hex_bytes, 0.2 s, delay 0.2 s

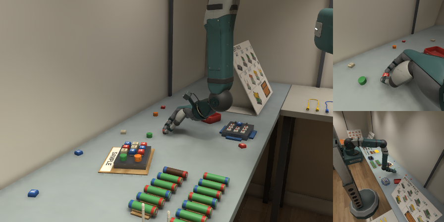R 4 411 1042, -70 71 -8, -11 0 99, 5, tips 15 32 124, 16 60 126, 7 44 69. Base. Camera 426, 0 31 95, 100 -1 0

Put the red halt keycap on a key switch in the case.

800800800800800800C188017987FF8028507FE8017F4829800800800
